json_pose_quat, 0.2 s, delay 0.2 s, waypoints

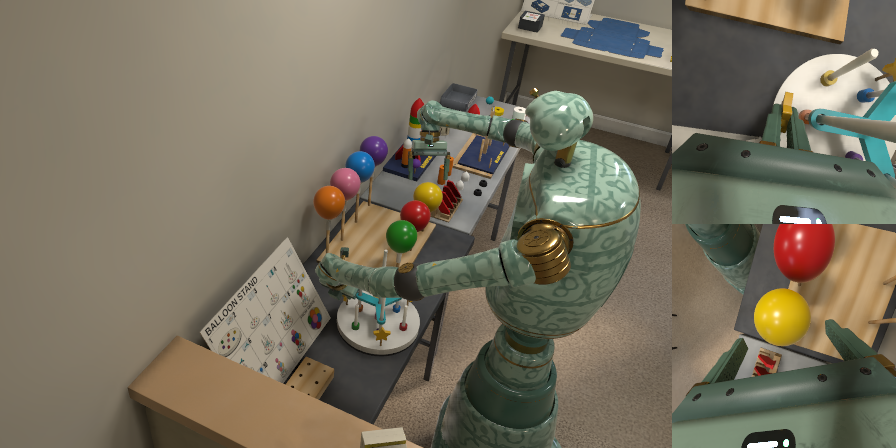R 417 -429 224, -16 41 -90, 93 36 0, 109. L 541 67 78, -9 -48 -87, -98 19 0, 9. Base. Camera 161 1460 1497, 23 -75 -62, -95 -32 4
{"right": {"position": [0.417, -0.429, 0.224], "rotation": [0.186, -0.551, -0.803, -0.129], "gripper": 0.109}, "left": {"position": [0.541, 0.067, 0.078], "rotation": [0.195, 0.616, -0.746, 0.162], "gripper": 0.009}, "base": [0.000, 0.000, 0.000]}

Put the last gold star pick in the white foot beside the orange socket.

{"right": {"position": [0.417, -0.429, 0.225], "rotation": [0.185, -0.553, -0.803, -0.128]}, "left": {"position": [0.541, 0.067, 0.076], "rotation": [0.198, 0.619, -0.742, 0.165], "gripper": 0.000}}
